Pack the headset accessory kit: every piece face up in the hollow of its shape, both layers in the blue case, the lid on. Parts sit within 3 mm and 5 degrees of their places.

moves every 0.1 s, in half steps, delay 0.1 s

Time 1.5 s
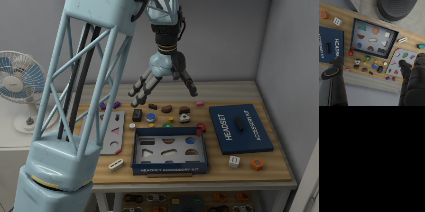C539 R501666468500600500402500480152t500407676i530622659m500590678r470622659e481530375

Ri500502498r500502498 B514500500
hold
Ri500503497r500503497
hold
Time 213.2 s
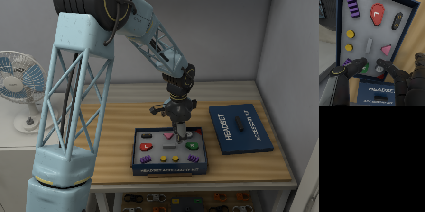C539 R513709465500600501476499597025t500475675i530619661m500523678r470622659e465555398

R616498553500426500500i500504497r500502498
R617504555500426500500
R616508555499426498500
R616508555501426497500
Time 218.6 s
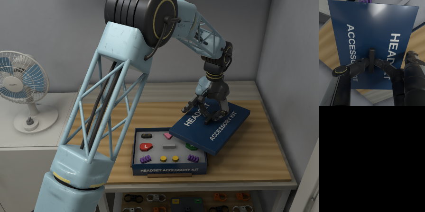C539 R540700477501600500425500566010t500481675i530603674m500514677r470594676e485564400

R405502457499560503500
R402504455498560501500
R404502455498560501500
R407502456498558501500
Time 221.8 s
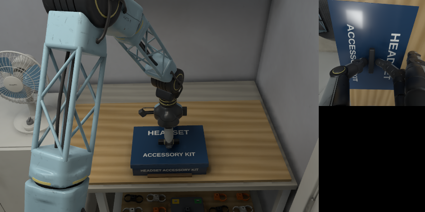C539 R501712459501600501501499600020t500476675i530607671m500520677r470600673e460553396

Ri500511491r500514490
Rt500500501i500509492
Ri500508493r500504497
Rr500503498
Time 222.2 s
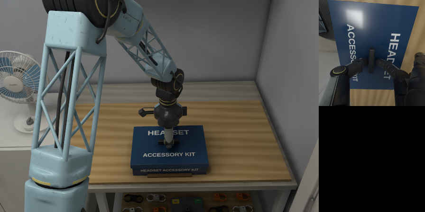C539 R501712459501600501501499600022t500476676i530619662m500522678r470620660e460553396

Rt500499500
R500502500
hold
hold
R500502500
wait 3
R500484500t500497501m500503501
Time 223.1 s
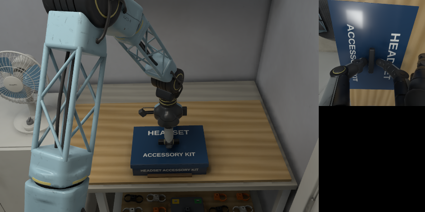C539 R501712459501600501501499600022t500476676i530623658m500522678r470623658e460553397

R498462501t500492501i500501499m500506501r500501499
R498434501t500490500m500509500
R500418500t500489500m500511500
R502410499t500489500m500512500
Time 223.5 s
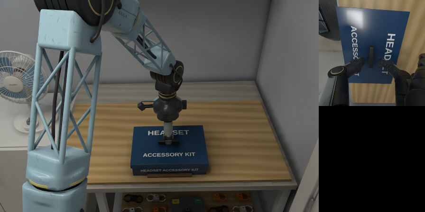C539 R501702460501600502501498600037t500469676i530624657m500528678r470624657e458550392

R500414500t500491500m500510500
R498432501
R500454500
R502478499
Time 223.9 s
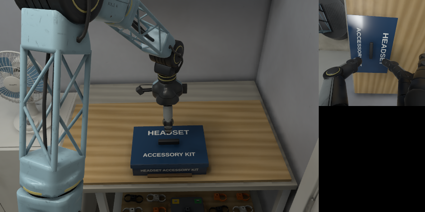C539 R501686459501600502501498600057t500459676i530624657m500540678r470624657e455544381

hold
hold
hold
R500498500
hold
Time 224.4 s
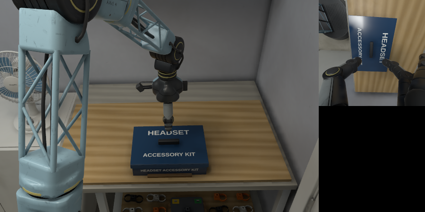C539 R501685459501600501501499600058t500458676i530624657m500540678r470624657e454543380

hold
hold
hold
hold
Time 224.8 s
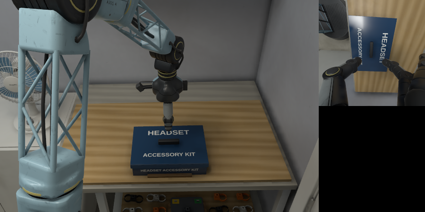C539 R501684459501600501501499600058t500458676i530624657m500540678r470624657e454543380

hold
hold
hold
hold
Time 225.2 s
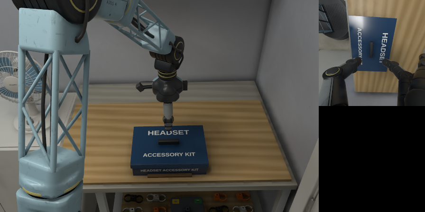C539 R501684459501600501501499600058t500458676i530624657m500540678r470624657e454543380

done
